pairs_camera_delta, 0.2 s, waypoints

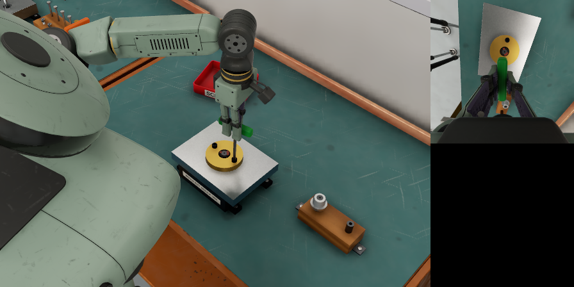R 44 -35 1164, 1 70 71, 55 -60 58, 14. Base. Camera 1006, -1 -69 -72

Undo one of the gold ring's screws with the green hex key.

position x=+1 y=+0 z=+0 rotation rx=-0.2 ry=-34.8 rz=-35.4 grip=-14 | base forward=+0 left=+0 turn_left=+0.0
